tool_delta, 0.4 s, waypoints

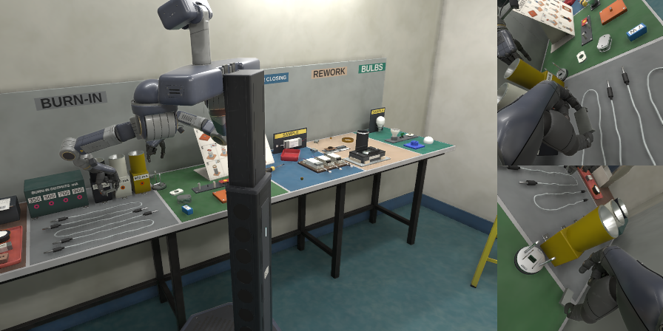R -486 605 1724, -16 98 14, -69 0 -72, 37, tips 15 11 124, 15 83 125, 6 43 75, -10 41 66, -22 39 59. L -592 616 1366, 0 100 1, -65 1 -76, 24, tips 14 -20 124, 15 -73 125, 7 -45 63, -10 -43 56, -22 -42 51. Base. Camera 733, -1 36 93, 100 3 0

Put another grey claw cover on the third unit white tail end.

R464530535503497507501t500500500i500500500m500500500r500500500l500500500 L500500501500500500485t501483496i503516497m500500500r500501500l500500500 B500500500
